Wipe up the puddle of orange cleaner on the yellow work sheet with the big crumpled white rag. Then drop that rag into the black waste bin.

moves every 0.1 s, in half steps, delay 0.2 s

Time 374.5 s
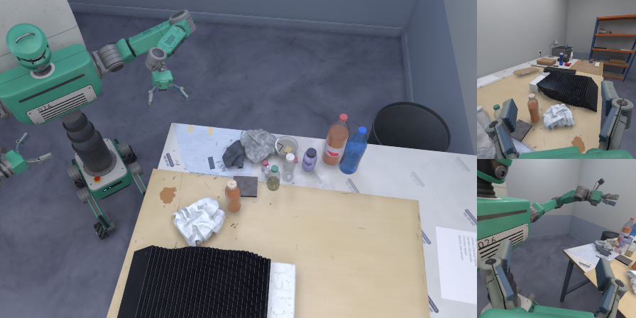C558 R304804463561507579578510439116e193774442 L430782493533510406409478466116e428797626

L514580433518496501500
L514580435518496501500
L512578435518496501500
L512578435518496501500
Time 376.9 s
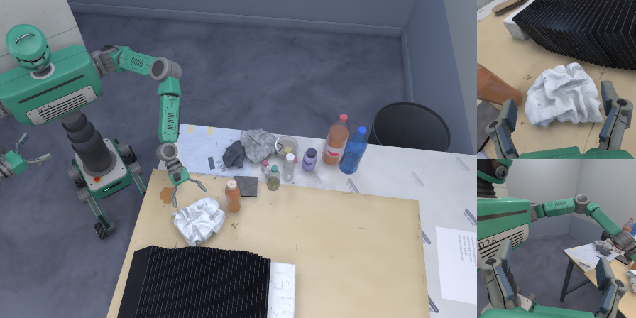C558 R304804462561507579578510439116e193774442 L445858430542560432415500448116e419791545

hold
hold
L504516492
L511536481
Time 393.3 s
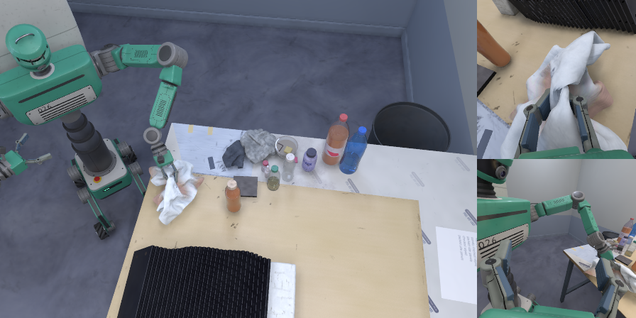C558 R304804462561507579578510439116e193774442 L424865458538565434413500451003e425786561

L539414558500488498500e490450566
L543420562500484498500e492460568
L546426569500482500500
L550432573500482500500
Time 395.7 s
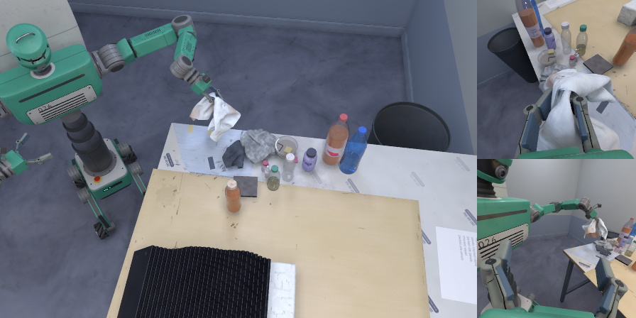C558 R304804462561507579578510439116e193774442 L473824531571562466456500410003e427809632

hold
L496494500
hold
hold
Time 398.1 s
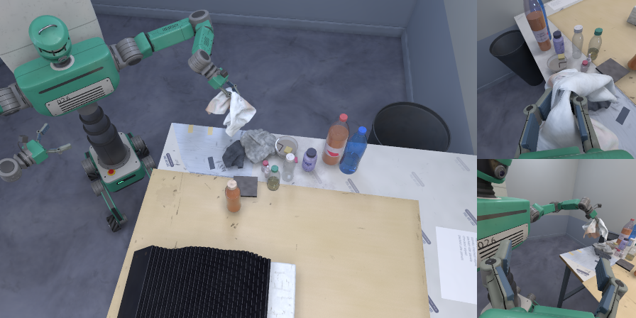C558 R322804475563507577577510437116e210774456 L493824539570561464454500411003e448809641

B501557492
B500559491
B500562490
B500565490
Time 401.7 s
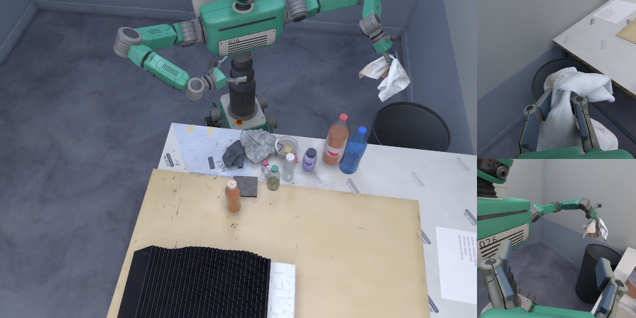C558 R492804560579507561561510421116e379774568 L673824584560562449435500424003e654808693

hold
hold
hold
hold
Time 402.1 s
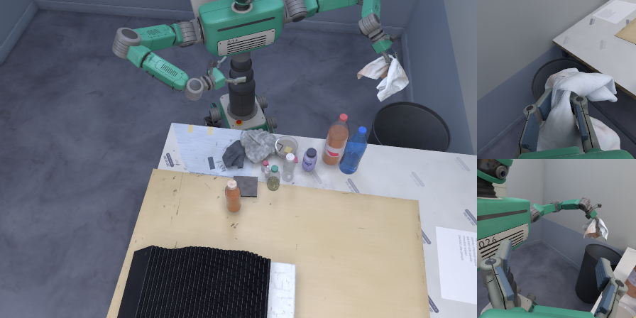C558 R491804560579507561561510421116e379774568 L672824584560561449435500424003e654808693

hold
hold
hold
hold
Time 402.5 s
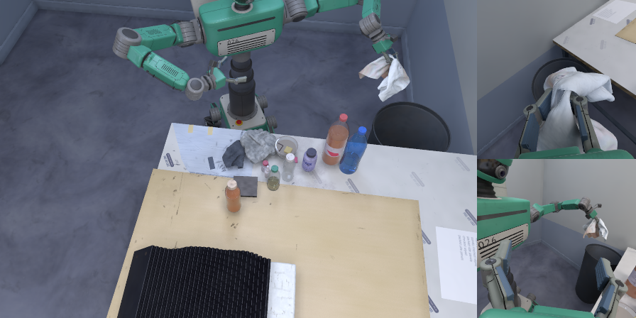C558 R492804560579507561561510421116e379774568 L673824584560562449435500424003e654808694

hold
hold
hold
hold
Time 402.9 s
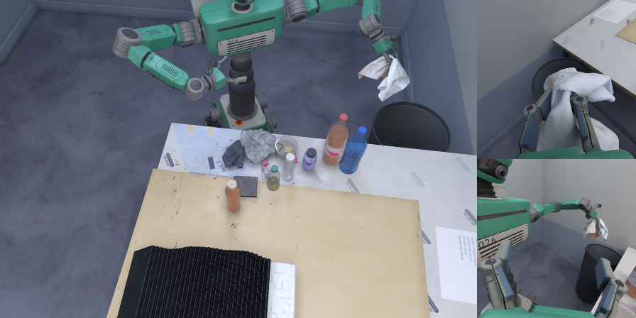C558 R492804560579507561561510421116e379774568 L673824584560562449435500424003e654808694

hold
hold
hold
hold
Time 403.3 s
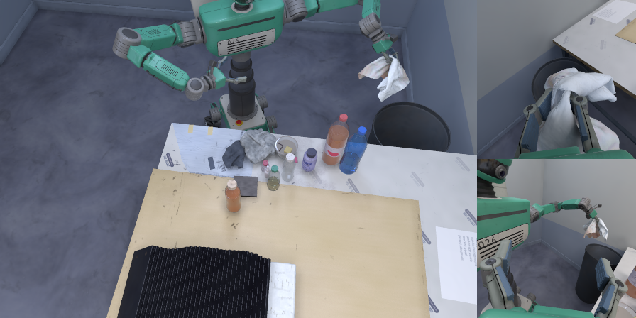C558 R492804560579507561561510421116e379774568 L672824584560562449435500424003e654808694

hold
hold
hold
hold
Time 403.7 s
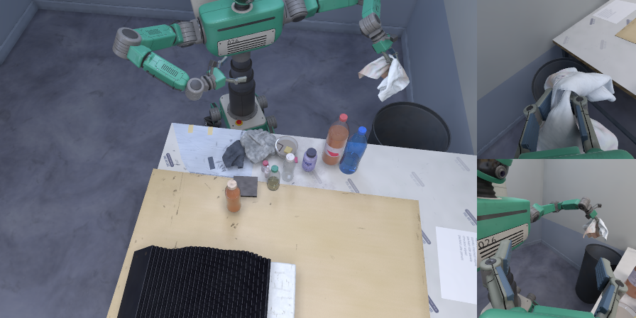C558 R492804560579507561561510421116e379774568 L672824584560562449435500424003e654808694

hold
hold
hold
hold
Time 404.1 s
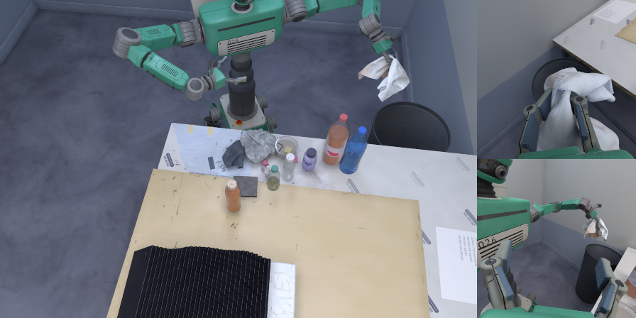C558 R492804560579507561561510421116e379774568 L672824584560562449435500424003e654808694

hold
hold
hold
hold
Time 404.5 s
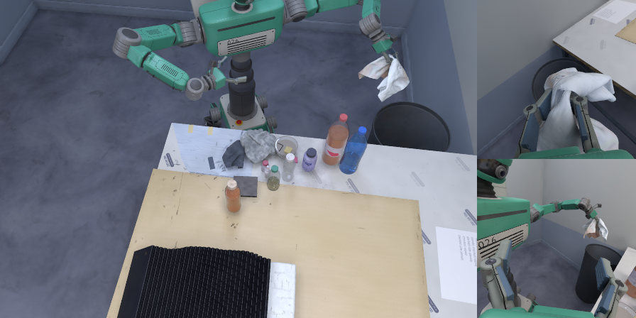C558 R492804560579507561561510421116e379774568 L672824584560562449435500424003e654808694

hold
hold
hold
hold
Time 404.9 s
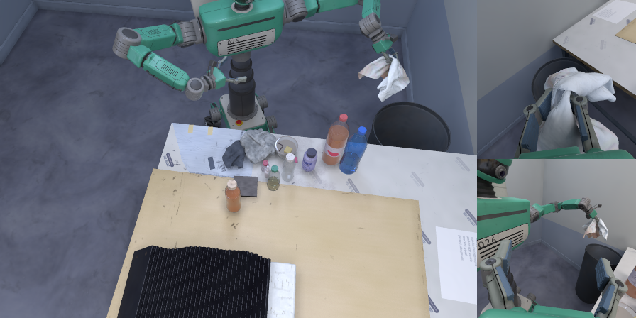C558 R492804560579507561561510421116e379774568 L672824584560562449435500424003e654808694

hold
hold
hold
L512508493502500502500
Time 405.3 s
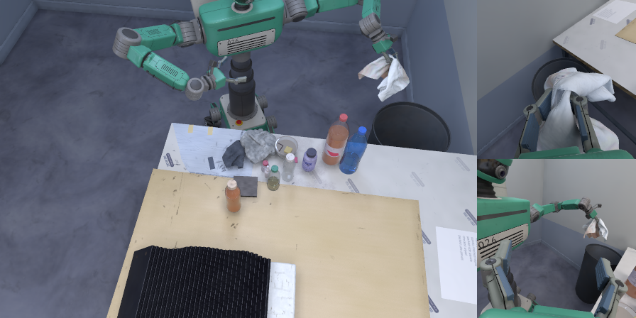C558 R492804560579507561561510421116e379774568 L672824584560562449435500424003e654808694

L527522481504500504500
L546538472506500506500
L556548465508498508500
L562554461507498510500
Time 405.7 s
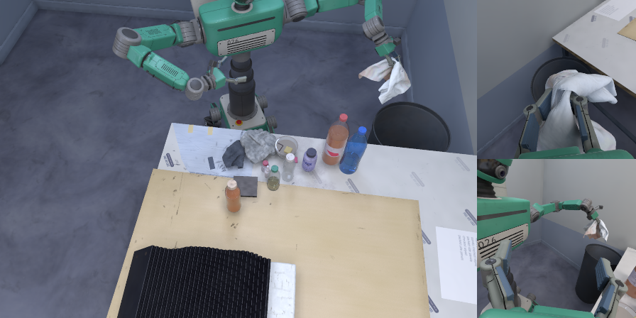C558 R492804560579507561560510421116e379774568 L677828581559564450435500424003e654807692

L564554460507500510500
L564556460507500510500
L564556460507500510500
L560560461509500511500
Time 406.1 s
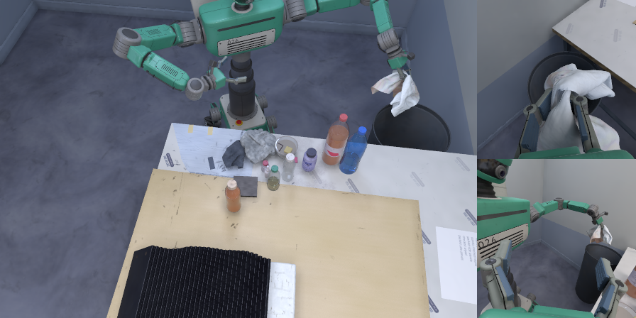C558 R492804560579507561560510421116e379774568 L691841572554571455436500423003e654799683

L554568465509498511500
L546576469507498510500
L539580474507500510500
L531584482509500511500
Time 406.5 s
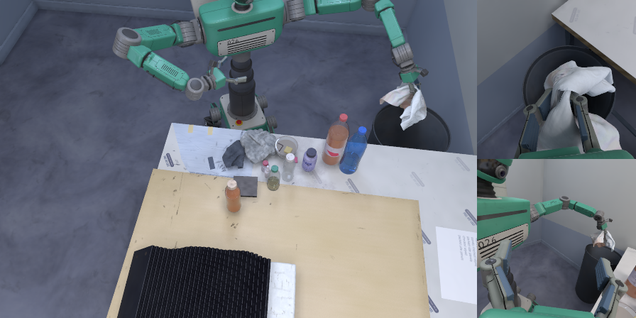C558 R492804560579507561560510421116e379774568 L704856564548579461437500422003e652795667

L523590485509498511500
L513590489507498510500
L506584494506500508500
L502564498506500506500
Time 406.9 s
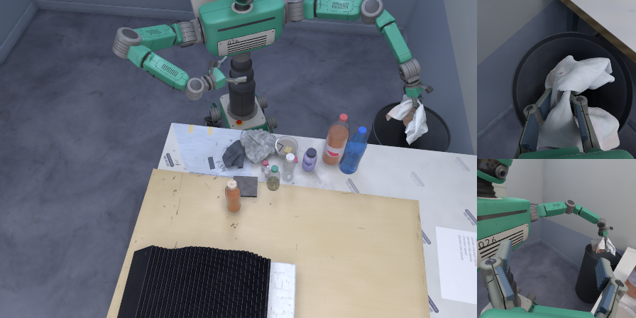C558 R492804560579507561560510421116e379774568 L711876559541585467437500422003e651802651

L500542500504500504500
L498516500
hold
hold
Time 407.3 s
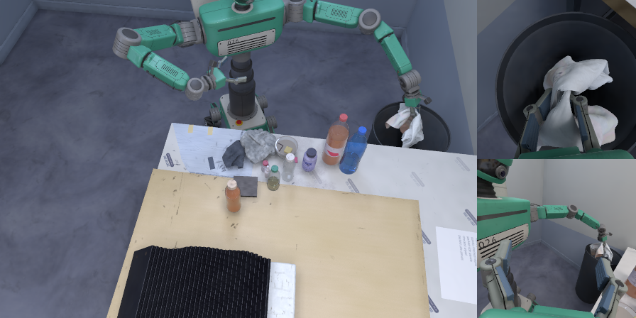C558 R492804560579507561560510421116e379774568 L712889558537588471437500422003e649811642

hold
hold
hold
L496496502500500500540
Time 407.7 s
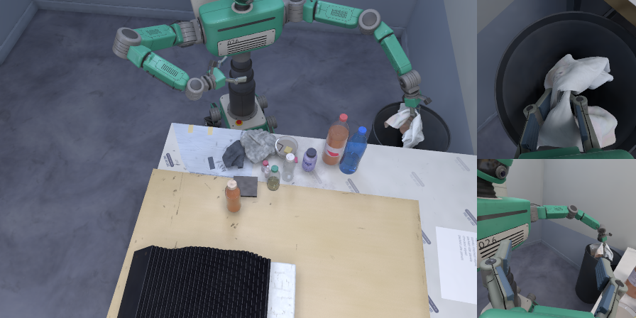C558 R492804560579507561561510421116e379774568 L712889558537588470437500422003e649811642

L496496502500500500540
L496496502500500500540
L498494502500500500540
L498494502500500500540
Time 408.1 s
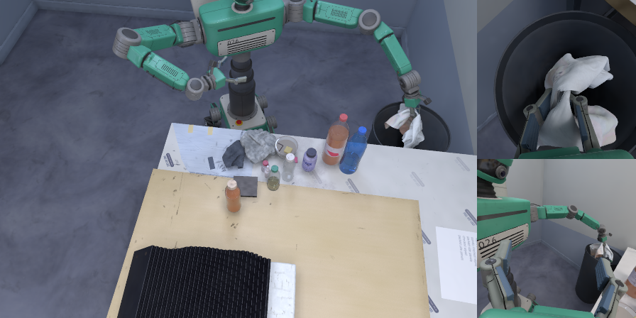C558 R492804560579507561561510421116e379774568 L712889558537588470437500422008e649812642

L496494502500500500540
L496496502500500500540
L498494502500500500540
L498494502500500500540
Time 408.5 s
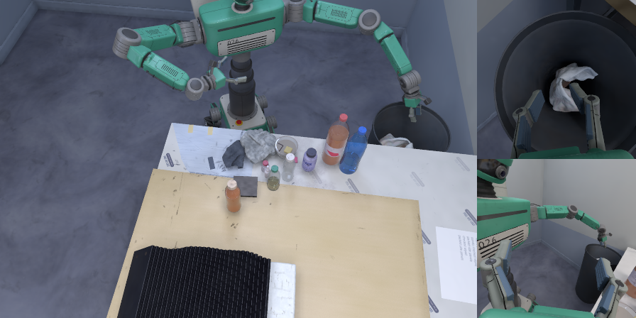C558 R492804560579507561561510421116e379774568 L712889558537588470437500422046e649812642

L496494502500500500537
L496496502
hold
hold
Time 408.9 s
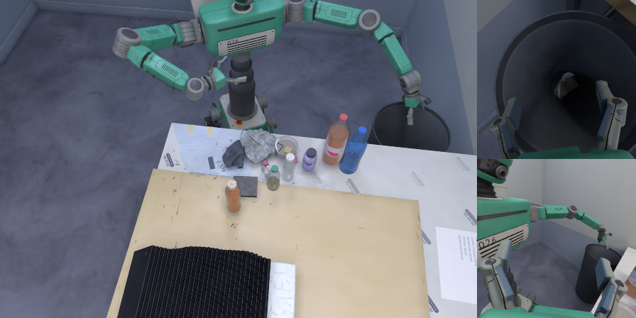C558 R492804560579507561561510421116e379774568 L712889558536588471437500422115e649812642

hold
hold
L496492504498500498500
L489480509496500496500
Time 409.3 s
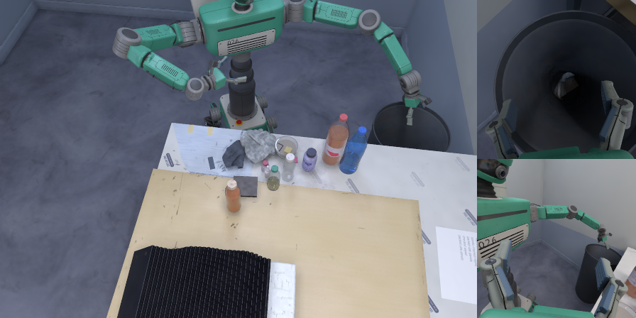C558 R492804560579507561561510421116e379774568 L712889558536588471437500422116e649812642

L481466517494500492500
L468448526491500487500
L460436532487500483500
L456430536485500481500
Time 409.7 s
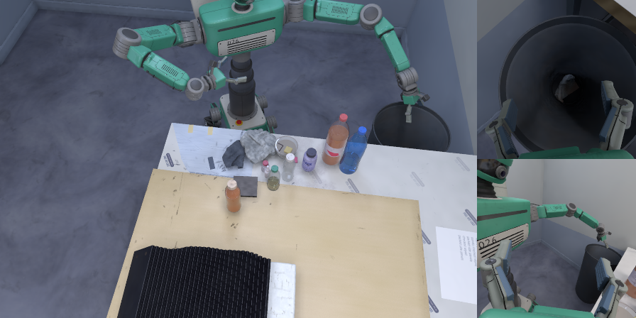C558 R492804560579507561561510421116e379774568 L710885561541586468437500422116e650808646

L454428535485500481500e513486583
L456432534485500483500
L462436530487500483500
L471450524491500487500
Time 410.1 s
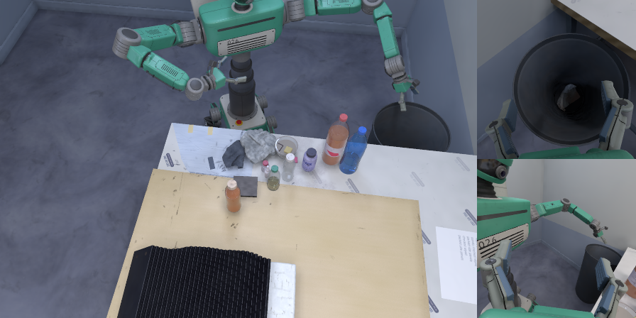C558 R492804560579507561561510421116e379774568 L701870568552575458437500422116e653800666

L479464515492498492500
L490480507
L496492504500500498500
hold
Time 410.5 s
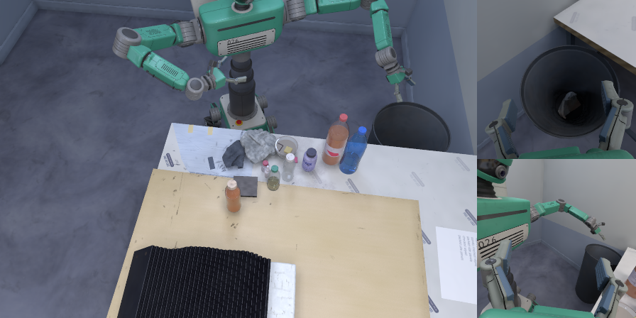C558 R492804560579507561561510421116e379774568 L695861572558567453438499422116e654802678

hold
hold
hold
hold
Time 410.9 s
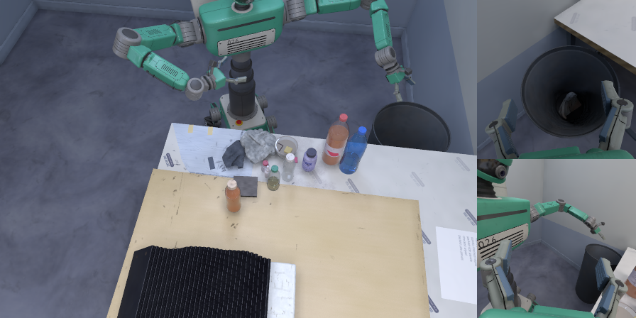C558 R492804560579507561561510421116e379774568 L695861572558567454438500422116e654803679

hold
hold
hold
hold
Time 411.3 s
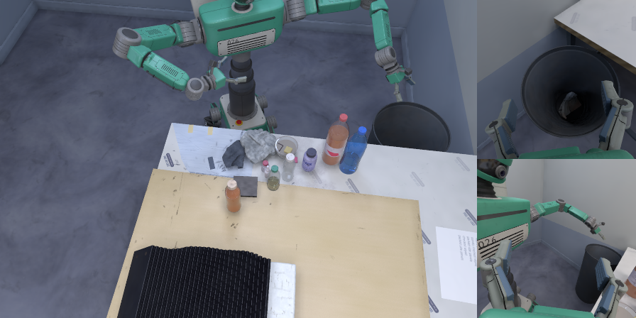C558 R492804560579507561561510421116e379774568 L695861572558567454438500422116e654803679

hold
hold
hold
hold
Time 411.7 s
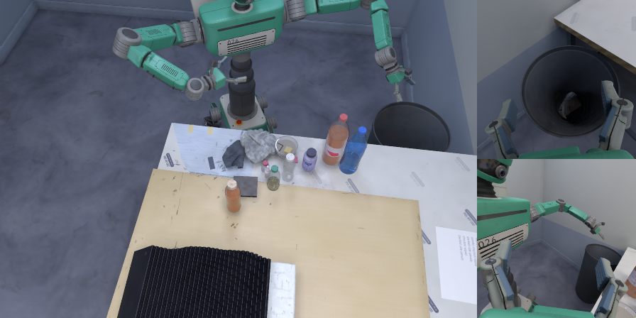C558 R492804560579507561561510421116e379774568 L695861572558567454438500422116e654803679

hold
hold
hold
hold
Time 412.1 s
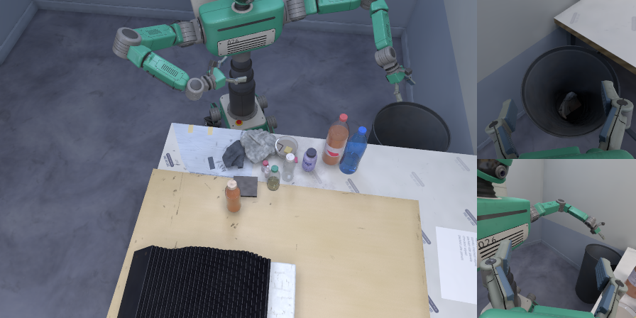C558 R492804560579507561561510421116e379774568 L695861572558567454438500422116e654802679

done
